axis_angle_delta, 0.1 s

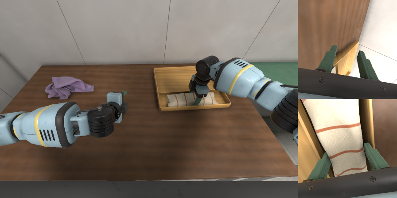R 611 -242 35, 0 1 -100, -100 -8 0, 69. L 533 112 124, 85 -14 -50, 50 -6 86, 44. Base. Head 0 50. Camera 165 0 560, 64 0 -77, 0 -100 0

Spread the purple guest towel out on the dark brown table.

right position: 0.2 0.2 2.9; rotation: 0.00 0.00 -1.00 1.5; gripper: 6.5
left position: 0.0 0.0 0.0
base: 0.0 0.0 0.0
